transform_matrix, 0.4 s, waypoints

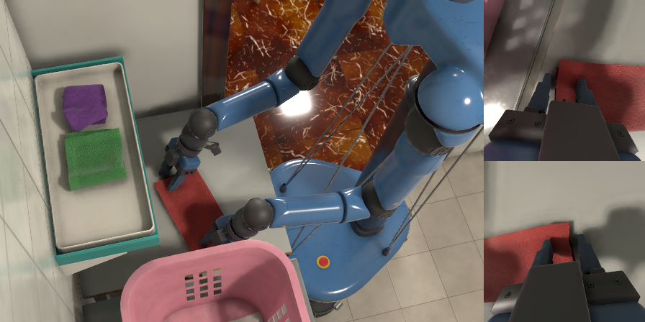R 593 -22 870, 47 21 -86, 26 -96 -9, 44. L 528 203 870, 51 1 -86, 16 -98 9, 44. Base. Camera 680 728 2514, -16 -41 -90, -97 24 6
right matrix: 0.845 0.263 0.465 0.593 0.183 -0.960 0.211 -0.022 0.502 -0.094 -0.860 0.870; gripper: 0.044
left matrix: 0.844 0.161 0.512 0.528 0.185 -0.983 0.005 0.203 0.504 0.090 -0.859 0.870; gripper: 0.044
base: 0.000 0.000 0.000

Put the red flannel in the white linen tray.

right matrix: 0.845 0.263 0.465 0.592 0.187 -0.961 0.205 -0.014 0.501 -0.086 -0.861 0.868; gripper: 0.004
left matrix: 0.844 0.161 0.511 0.530 0.186 -0.983 0.002 0.194 0.503 0.094 -0.859 0.867; gripper: 0.004
